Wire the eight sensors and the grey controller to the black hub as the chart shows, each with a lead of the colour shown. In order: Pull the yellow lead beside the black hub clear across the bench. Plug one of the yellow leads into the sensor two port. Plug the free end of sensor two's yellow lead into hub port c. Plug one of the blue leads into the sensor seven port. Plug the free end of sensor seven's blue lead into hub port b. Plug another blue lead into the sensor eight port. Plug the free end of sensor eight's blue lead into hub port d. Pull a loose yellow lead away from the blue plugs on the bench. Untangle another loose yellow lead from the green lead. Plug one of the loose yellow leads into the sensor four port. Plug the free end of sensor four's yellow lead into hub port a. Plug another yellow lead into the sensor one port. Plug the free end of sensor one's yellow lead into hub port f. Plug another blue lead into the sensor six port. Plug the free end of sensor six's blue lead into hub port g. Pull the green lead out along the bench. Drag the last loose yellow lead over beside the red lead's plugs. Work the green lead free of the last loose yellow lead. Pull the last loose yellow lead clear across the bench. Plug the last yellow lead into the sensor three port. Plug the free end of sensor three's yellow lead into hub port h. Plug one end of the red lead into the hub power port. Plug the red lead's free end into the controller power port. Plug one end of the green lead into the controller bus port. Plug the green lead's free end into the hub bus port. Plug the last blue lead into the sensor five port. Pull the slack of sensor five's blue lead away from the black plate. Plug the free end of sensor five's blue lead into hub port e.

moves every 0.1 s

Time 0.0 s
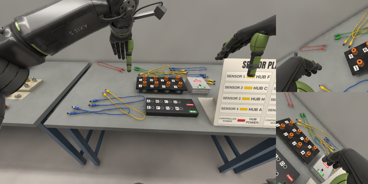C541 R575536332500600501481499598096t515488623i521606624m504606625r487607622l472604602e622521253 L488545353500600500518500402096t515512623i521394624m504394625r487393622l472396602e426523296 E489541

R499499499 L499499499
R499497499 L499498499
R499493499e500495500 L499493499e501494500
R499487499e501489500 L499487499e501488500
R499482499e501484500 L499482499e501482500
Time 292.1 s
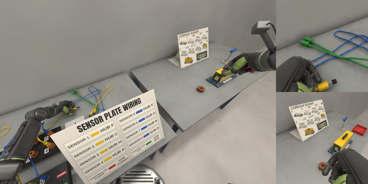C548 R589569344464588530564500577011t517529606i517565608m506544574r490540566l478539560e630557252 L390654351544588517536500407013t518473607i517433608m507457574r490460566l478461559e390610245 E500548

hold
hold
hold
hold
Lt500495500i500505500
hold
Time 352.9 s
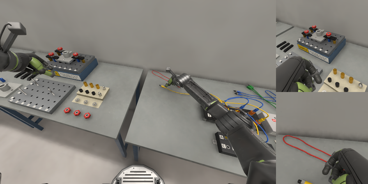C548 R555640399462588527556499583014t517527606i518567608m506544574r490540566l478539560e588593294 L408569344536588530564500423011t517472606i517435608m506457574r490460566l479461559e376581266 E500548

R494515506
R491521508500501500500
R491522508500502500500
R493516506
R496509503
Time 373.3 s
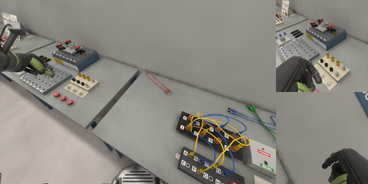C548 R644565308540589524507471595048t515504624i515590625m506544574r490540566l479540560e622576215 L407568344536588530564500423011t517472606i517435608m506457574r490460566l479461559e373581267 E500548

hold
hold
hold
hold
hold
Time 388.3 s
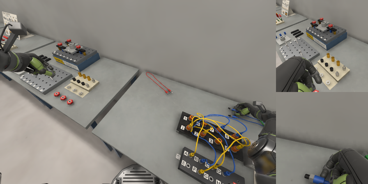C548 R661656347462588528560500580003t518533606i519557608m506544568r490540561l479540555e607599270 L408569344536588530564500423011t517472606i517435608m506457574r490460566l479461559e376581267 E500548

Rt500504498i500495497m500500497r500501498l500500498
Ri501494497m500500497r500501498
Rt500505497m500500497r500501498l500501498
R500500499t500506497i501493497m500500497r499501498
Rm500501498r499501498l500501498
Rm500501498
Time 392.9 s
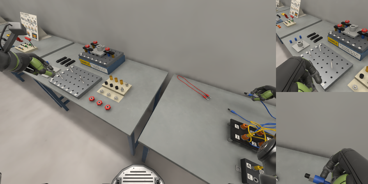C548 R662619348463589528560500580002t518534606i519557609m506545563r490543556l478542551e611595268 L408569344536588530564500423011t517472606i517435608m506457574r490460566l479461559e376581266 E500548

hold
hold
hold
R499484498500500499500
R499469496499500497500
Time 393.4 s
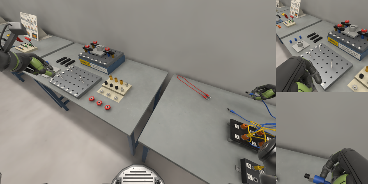C548 R662615348464589528560500580002t518534606i519557608m506545563r490543556l478542551e611594268 L408569344536588530564500423011t517472606i517435608m506457574r490460566l479461559e375581266 E500548

R498464491496499492500
R498468485492498487500
R498475482491498485500t500508496i501490494
R498480482491498485500t501510495i502489493
R497485482491497485500t501512494i502487492
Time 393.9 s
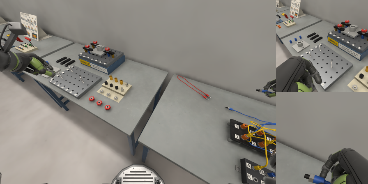C548 R662601340487598513557497582002t518534606i522557608m506545563r490543556l478542551e615592263 L408569344536588530564500423011t517472606i517435608m506457574r490460566l479461559e375581267 E500548

R498487482491497484500t501513493i501486491
R498491482491497484500t502515492i498485490
R498493482491498484500t504515491
R498496483491498485500
R498499483491498485500i502486491
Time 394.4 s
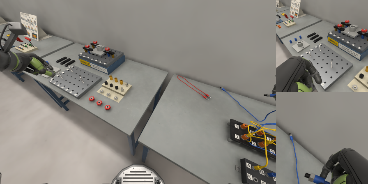C548 R663597330517599496552495585002t518534606i519556608m506545563r490543556l478542551e618593255 L408569344536588530564500423011t517472606i517435608m506457574r490460566l479461559e375581267 E500548

R498500482491498484500
R498500482491498484500
R498500482491497484500
R498500482491497485500
R498501482491498485500
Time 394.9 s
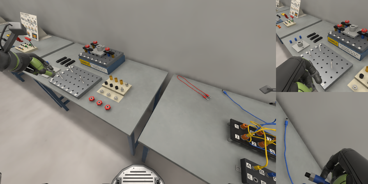C548 R663597320546587481546495588002t518534606i519556608m506545563r490543556l478542551e619594245 L408569344536588530564500423011t517472606i517435608m506457574r490460566l479461559e375581267 E500548

R498502482491498484500
R498503482491498484500
R499503482491498484500
R499505481491498484500
R499507481491498484500
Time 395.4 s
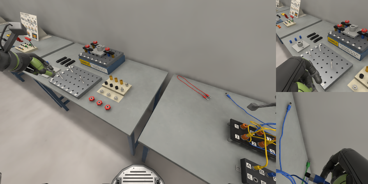C548 R663599310570565471541497591002t518534606i519556608m506545563r490543556l478542551e618596234 L408569344536588530564500423011t517472606i517435608m506457574r490460566l479461559e376581267 E500548

R499509482491498484500t502513493i503487492
R499513482491498485500t502515492i503486491
R499525484493499487500t501513493i502488492
R500536487495499490500t501508496i502492495
R500536493496499494500t500506497i500493496
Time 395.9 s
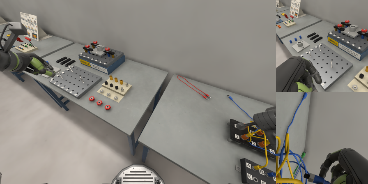C548 R664611302584542466538500593002t518534606i521556608m506545563r490543556l478542551e614599222 L408569344536588530564500423011t517472606i517435608m506457574r490460566l479461559e376581267 E500548

R499527498t501506497
R499514500
R500504499t500507496i501492496
hold
hold
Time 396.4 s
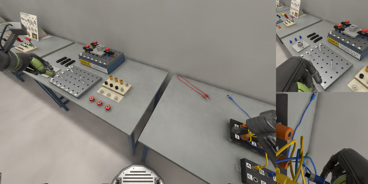C548 R664617302585541466538500593002t518534606i518557608m506545563r490543556l478542551e612601221 L408569344536588530564500423011t517472606i517435608m506457574r490460566l479461559e376581267 E500548

hold
hold
R500511503
R500523505e496505504
R500521503e497505503
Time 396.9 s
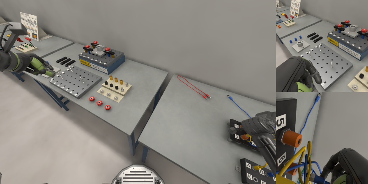C548 R664623303585541465538501593002t517534606i518557608m506545563r490543556l478542551e611603222 L408569344536588530564500423011t517472606i517435608m506457574r490460566l479461559e376581267 E500548

R500513501e497504501
R499506500501500500500e498502500
R499501499
hold
hold
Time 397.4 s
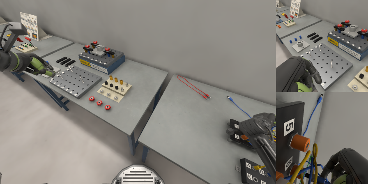C548 R664626303584541466538500593002t517534606i518557608m506545563r490543556l478542551e610604222 L408569344536588530564500423011t517472606i517435608m506457574r490460566l479461559e376581267 E500548

hold
hold
hold
hold
hold
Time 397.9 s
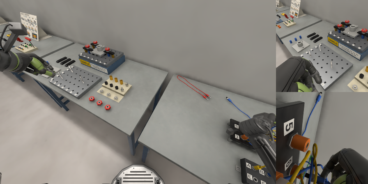C548 R664626303584541466538500593002t517534606i518557608m506545563r490543556l478542551e610603222 L408569344536588530564500423011t517472606i517435608m506457574r490460566l479461559e376581267 E500548

hold
hold
hold
hold
hold
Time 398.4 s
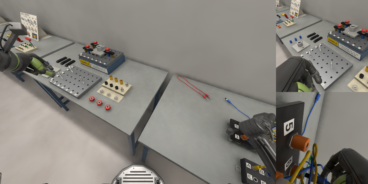C548 R664626303584541466538500593002t517534606i518557608m506545563r490543556l478542551e610603222 L408569344536588530564500423011t517472606i517435608m506457574r490460566l479461559e376581267 E500548

hold
hold
hold
hold
hold
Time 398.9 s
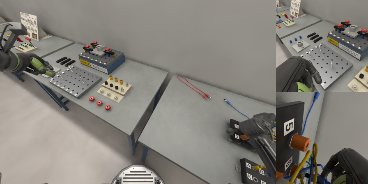C548 R664626303584541466538500593002t517534606i518557608m506545563r490543556l478542551e610603222 L408569344536588530564500423011t517472606i517435608m506457574r490460566l479461559e376581267 E500548

hold
hold
R500500499
R500501499
R500503499
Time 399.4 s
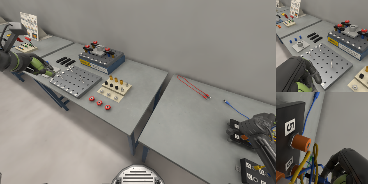C548 R664626303584541466538500593002t517534606i518557608m506545563r490543556l478542551e610604222 L408569344536588530564500423011t517472606i517435608m506457574r490460566l479461559e376581267 E500548

R500504499
R500504500
R500503500t501508496i502491495
R500503499
Rt502510495i502489494
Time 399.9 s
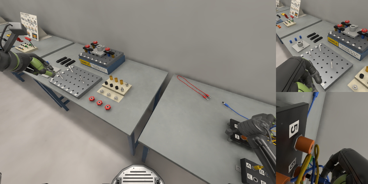C548 R664628304585541466538500593002t517534606i519557608m506545563r490543556l478542551e610604222 L408569344536588530564500423011t517472606i517435608m506457574r490460566l479461559e376581267 E500548

Rt502511494i502488493
Rt502513494i503487493
Rt502514493i503486492
Rt502516491i503484490
hold
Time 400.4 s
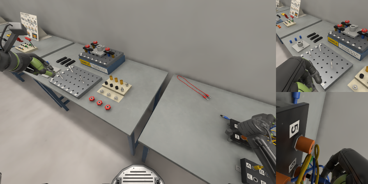C548 R664628304585541466538500593002t517534606i519556608m506545563r490543556l478542551e610604222 L408569344536588530564500423011t517472606i517435608m506457574r490460566l479461559e376581267 E500548

hold
hold
R498501497t503518490i503482488
R497502496t504522486i504478484
R497503497t504523486
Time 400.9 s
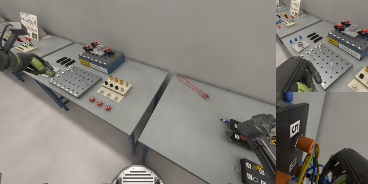C548 R663628303585541466538499593001t517535606i519557608m506545563r490543556l478542551e610604222 L408569344536588530564500423011t517472606i517435608m506457574r490460566l479461559e376581267 E500548

R498504498t504523485
R498506498i505477483
R498509498
R499511498
R499513498
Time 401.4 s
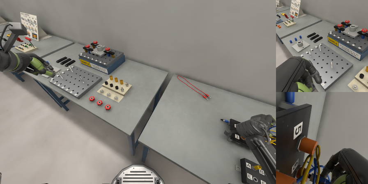C548 R664629304585540466538499593001t516535606i518557608m506545563r490543556l478542551e609605222 L408569344536588530564500423011t517472606i517435608m506457574r490460566l479461559e376581267 E500548

R499513497
R499513497
hold
hold
hold
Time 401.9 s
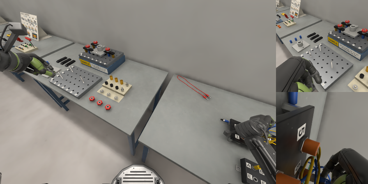C548 R664630304585541466538499593001t516535606i518557609m506545563r490543556l478542551e609606222 L408569344536588530564500423011t517472606i517435608m506457574r490460566l479461559e376581267 E500548

R500507497t505520488i505480486m500500501r500500501l501499501
R500504497t503509495i502491493m500499505r500499502l500499501
R500503497t502497499i500504498m500500506r500498505l501497505
Rt501493501i499508499m500498508r500498508l500498505
R499503498t501492502i499508500m500500503
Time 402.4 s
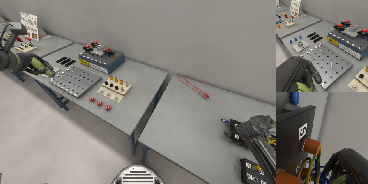C548 R663631303584541466538500593007t517531606i518563607m506543571r490541563l478539556e609605222 L408569344536588530564500423011t517472606i517435608m506457574r490460566l479461559e376581267 E500548

Rm500500502r500499505l500500502
Rt501496500i500501500m500500503r500500502l501500502
Rm500500504r500500501
Rl500500502
Rt501500500
R497497501l500500501
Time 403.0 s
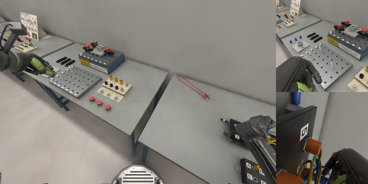C548 R663631303584541465538500593013t518526606i518566607m506543574r490540566l478539559e609605222 L408569344536588530564500423011t517472606i517435608m506457574r490460566l479461559e376581267 E500548

R488490504t501501500
R481480507t500501500
R479467507t500501500
R482457506
R488453503e512490512
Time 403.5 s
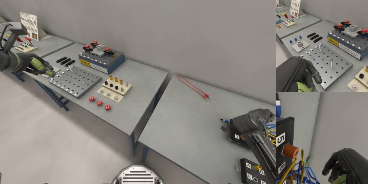C548 R654618306585541466538500593012t518528606i518566607m506544574r490540566l479539559e610605226 L408569344536588530564500423011t517472606i517435608m506457574r490460566l479461559e376581267 E500548

R493457502t499501500e513488512
R497466501
R499476500
R499489499
hold
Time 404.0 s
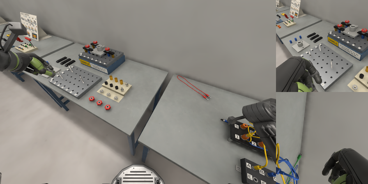C548 R652602307584541466538500593011t517529607i518566607m506544574r490540566l479539559e614601230 L408569344536588530564500423011t517472606i517435608m506457574r490460566l479461559e376581267 E500548

hold
R500499499
hold
R497497503500500501500t500498500i500501500
R489492510501500504500
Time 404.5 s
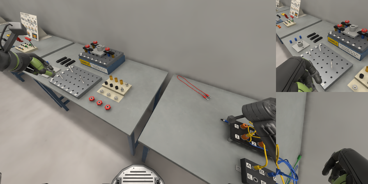C548 R651602308584542465538500592012t517528606i518566607m506544574r490540566l479539559e614601231 L408569344536588530564500423011t517472606i517435608m506457574r490460566l479461559e376581267 E500548

R480492518503501508500
R473499524505502510500
R471510527505502512500
R472519527505501512500
R473525524505501511500
